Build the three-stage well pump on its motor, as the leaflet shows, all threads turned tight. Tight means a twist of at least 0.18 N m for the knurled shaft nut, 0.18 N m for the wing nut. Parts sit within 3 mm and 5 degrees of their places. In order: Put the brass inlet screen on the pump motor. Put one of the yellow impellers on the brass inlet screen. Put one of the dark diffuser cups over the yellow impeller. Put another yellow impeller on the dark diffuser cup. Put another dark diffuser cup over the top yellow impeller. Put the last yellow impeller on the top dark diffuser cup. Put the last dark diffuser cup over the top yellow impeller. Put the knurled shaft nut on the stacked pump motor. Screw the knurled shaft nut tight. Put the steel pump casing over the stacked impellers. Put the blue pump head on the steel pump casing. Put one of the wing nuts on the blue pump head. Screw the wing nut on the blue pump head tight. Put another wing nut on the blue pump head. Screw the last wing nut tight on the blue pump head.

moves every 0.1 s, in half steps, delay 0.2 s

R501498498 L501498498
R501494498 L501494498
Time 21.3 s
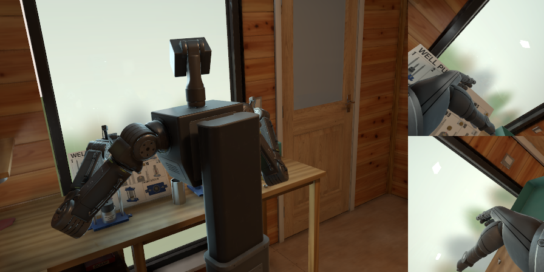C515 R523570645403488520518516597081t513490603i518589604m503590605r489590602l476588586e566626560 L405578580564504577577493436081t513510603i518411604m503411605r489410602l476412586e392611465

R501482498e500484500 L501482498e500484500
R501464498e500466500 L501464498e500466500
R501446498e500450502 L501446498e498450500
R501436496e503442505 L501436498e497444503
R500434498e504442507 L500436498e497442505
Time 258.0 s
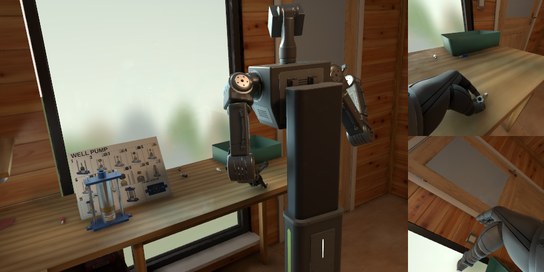C515 R653544683414488549547516587081t513490603i518589604m503590605r489590602l476588586e668600590 L560658603558580516527500404006t513474605i513447605m505464563r492467556l483467550e525596506

L498492500t500497499i500503499m500500497r500500498l500500498
L493482504m500500497r500500498l500500498
L483468508500496498500r500500498l500500498
L462458521500488498500m500500498r500499498
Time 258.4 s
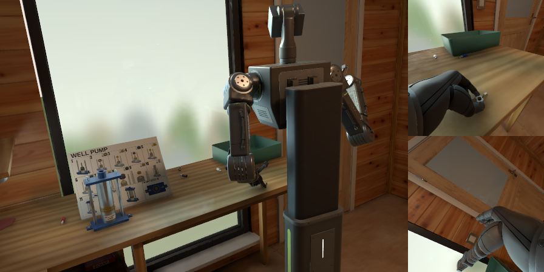C515 R653544683414488549547516587081t513490603i518589604m503590605r489590602l476588586e668600590 L560658603558580516527500404005t513473604i513448604m505463560r492466553l483467548e525596506

L433456538502478500500
L407458549500468500500
L385462554500460500500
L376466549500454500500t501495499i501504499m500500499r499499499l500499499
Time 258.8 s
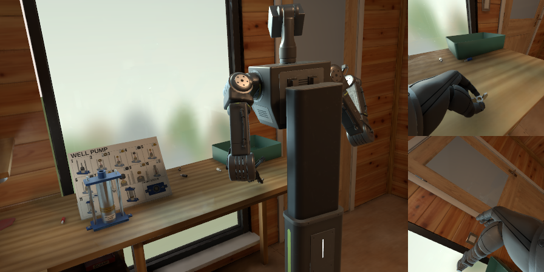C515 R653544683414488549547516587081t513490603i518589604m503590605r489590602l476588586e668600590 L553652607557580520534500406005t513473604i513448604m505463557r492466551l482467546e526595506

L370470543500452500500t501494499i501506499m500500498e514512517
L372474532500450500500t501492498i501507498r499499498l500499498e504510516
L372474524500450502500t501492498i501508498m500500498e497508513
L376474513500448502500t500491497i501509497m500499498r500499498l500499498e498506509
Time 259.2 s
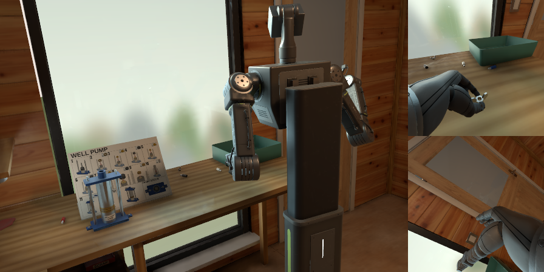C515 R653544683414488549547516587081t513490603i518589604m503590605r489590602l476588586e668600590 L534646616550580533556499417005t513473604i513448605m505463556r491465550l482466545e528597509

L380474503500448502500t500490497i501509497r500499498e497504507
L384474494500448502500i501510497e499502502
L386472486500448500500m500500499e498500500
L388470477500448502500t501490497e497498497
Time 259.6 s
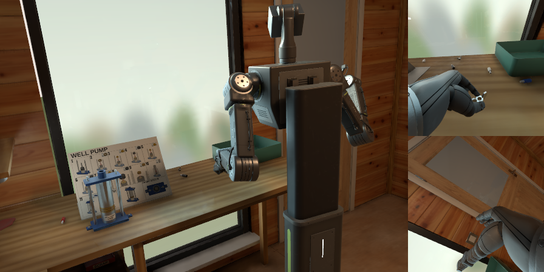C515 R653544683414488549547516587081t513490603i518589604m503590605r489590602l476588586e668600590 L516642618541580544574499433004t513472604i513449605m505462554r491464548l482465544e527598510

L390470470500448502500e499498496
L394468461500448502500e498496492
L397466454500448500500e500496492
L399464447500448500500e506496492
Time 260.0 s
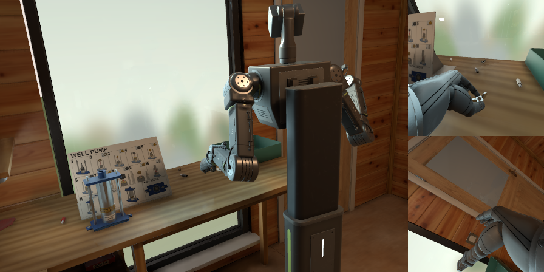C515 R653544683414488549547516587081t513490603i518589604m503590605r489590602l476588586e668600590 L495637615524580555592500460004t513472604i513449605m505462553r491464547l482465543e526597509

L402462441500448500500e499492488
L404462432500448502500e501490487
L407460425500448502500e507492488
L409458419500448502500e505490486
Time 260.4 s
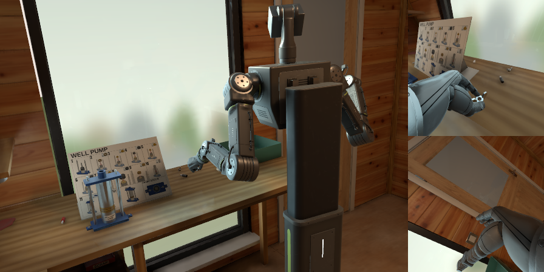C515 R653544683414488549547516587081t513490603i518589604m503590605r489590602l476588586e668600590 L478631607508580560599499487004t513472604i513449605m505462553r491464547l482465543e526596507

L410456412500448500500e495486481
L412456405498448500500e491484479
L413452401498450500500e496486482
L416450394498450500500e501488485
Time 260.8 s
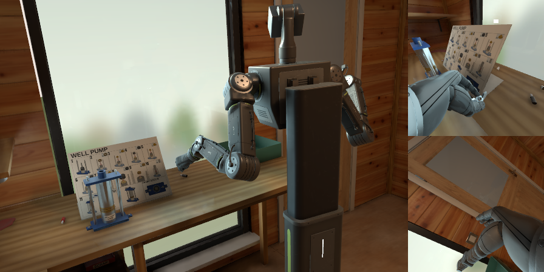C515 R653544683414488549547516587081t513490603i518589604m503590605r489590602l476588586e668600590 L465625596493580560599500512004t513472604i513449605m505462553r491464547l482465543e526595505

L419450390500450500500e501490487
L420450387500450502500e497492488
L422450387500452502500e494492491
L424448384499452502500e488490491
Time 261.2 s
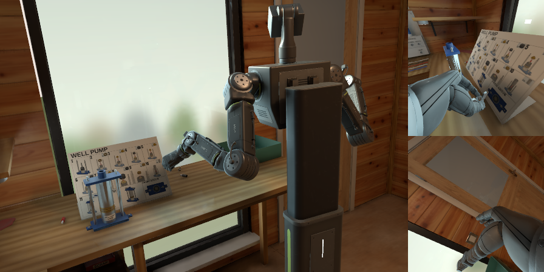C515 R653543683413488549547516587081t513490603i518589604m503590605r489590602l476588586e668600590 L451617579477580556592499539004t513472604i513449605m505462553r491464547l482465543e525592502

L424448384498454500500
L424448384498454500500
L422448387498456500500e464490496
L415448392498456500500e437462476
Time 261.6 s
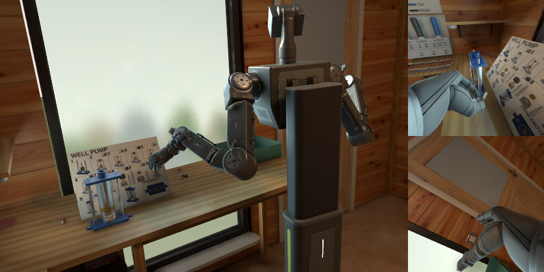C515 R653543683413488549547516587081t513490603i518589604m503590605r489590602l476588586e668600590 L436608558462580547577500564004t513472604i513449605m505462553r491464547l482465543e522590500

L402450404498458500500e392390433
L396460440500462500500e357342425
L396476494500472500500e338336456
L413492533500482500500e356374499
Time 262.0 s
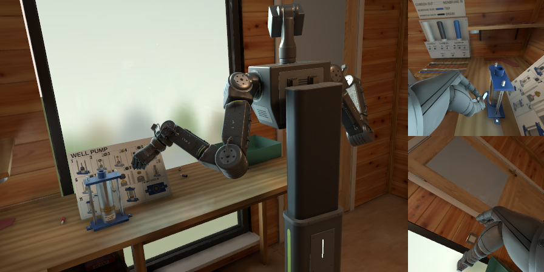C515 R653544683413488549547516587081t513490603i518589604m503590605r489590602l476588586e668600590 L422600541452580536560500580004t513472604i513449605m505462553r491464547l482465543e508577492

L436502552e388416522
L463504544e430454525
L484502526e462476515
Lt500492498i502508498
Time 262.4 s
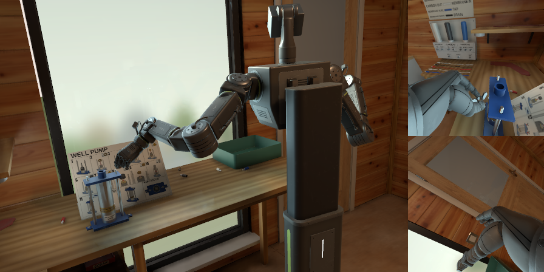C515 R653543683413488549547515587081t513490603i518589604m503590605r489590602l476588586e668600590 L408598544449580531552499586004t513472604i513449605m505462553r491464547l482465543e491562491

Lt500495499i501504499
Lt499496499i500503499m500500501r500501501
Lm500500502r500501502l501501501
Li500504499m500500503
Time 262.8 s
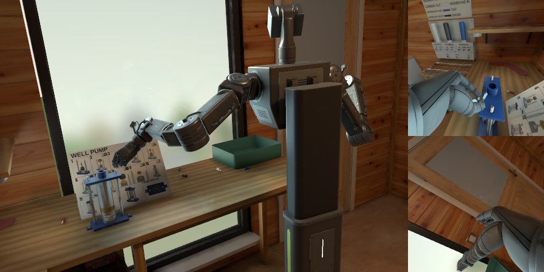C515 R653543683414488549547516587081t513490603i518589604m503590605r489590602l476588586e668600590 L406598547448580531551500586004t513473604i514449605m505462553r491464547l482465543e486559493

Li501505499l500501502
L502498501
L504498501
hold
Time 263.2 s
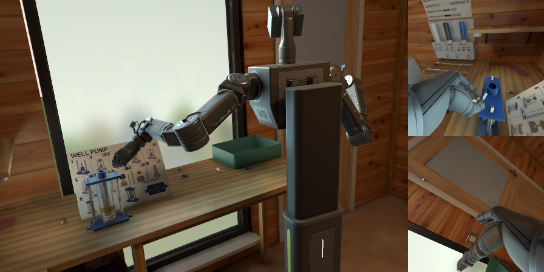C515 R653543683414488549547516587081t513490603i518589604m503590605r489590602l476588586e668600590 L406598547448580531551500586005t513473604i513448605m506463555r491465549l482466545e486559493

hold
hold
L494500508e487490507
L488502517e478490513
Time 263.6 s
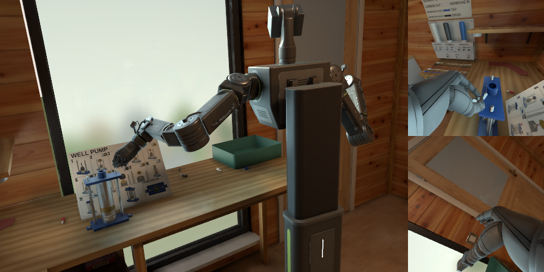C515 R653543683414488549547516587081t513490603i518589604m503590605r489590602l476588586e668600590 L407598547448580531551500586005t513473604i513448605m505463556r491465549l482466545e486559493

L481506525e472490519
L479512525
L481516523t501496499r500500501
L486518518e486512518
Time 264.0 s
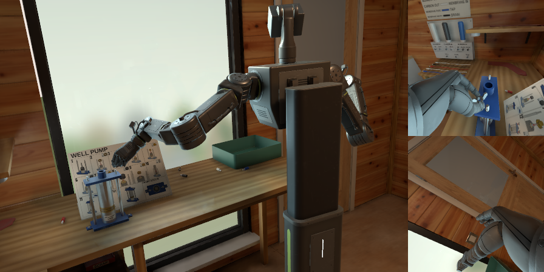C515 R653543683414488549547516587081t513490603i518589604m503590605r489590602l476588586e668600590 L404599550448580531551500586005t513473604i513448605m505463556r491465549l482466545e482557496

Le494514512
hold
L500502500
hold
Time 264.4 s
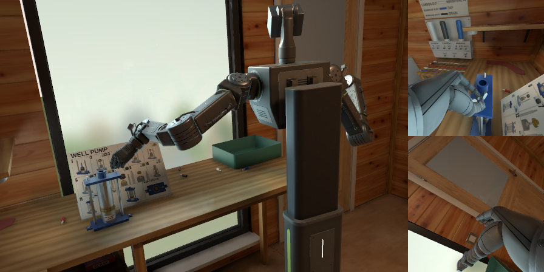C515 R653543683413488549547516587081t513490603i518589604m503590605r489590602l476588586e668600590 L402602553448580531551500586005t513473604i513448605m505463556r491465550l482466545e480559498

hold
hold
L502502501
L502504501e505514503
L502506501e507522504
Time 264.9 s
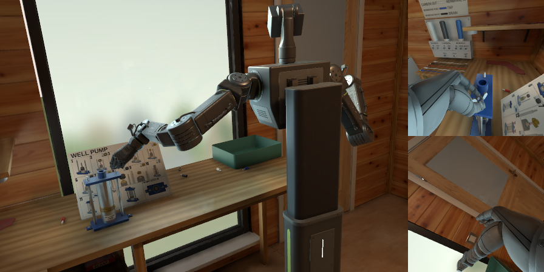C515 R653543683413488549547516587081t513490603i518589604m503590605r489590602l476588586e668600590 L402602553448580531551500586005t513473604i513448605m505463556r491465550l482466545e480559498

L502506500e509524504
L501506498e509518502
L501504496
L501502498
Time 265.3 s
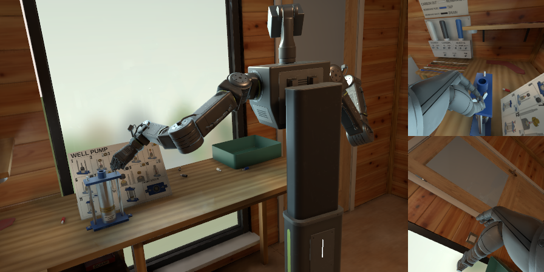C515 R653543683414488549547516587081t513490603i518589604m503590605r489590602l476588586e668600590 L402603553448580531551500586005t513473604i513448605m505463556r491465550l482466545e481563499

L502502501
L503502503
L503502505
L502500501
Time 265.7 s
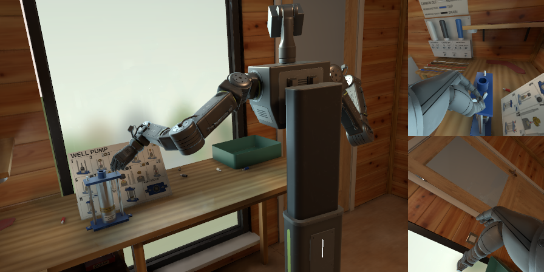C515 R653543683414488549547516587081t513490603i518589604m503590605r489590602l476588586e668600590 L402604553448580531551500586005t513473604i513448605m505463556r491465550l482466545e482563499

L502500500
L500502498
hold
hold
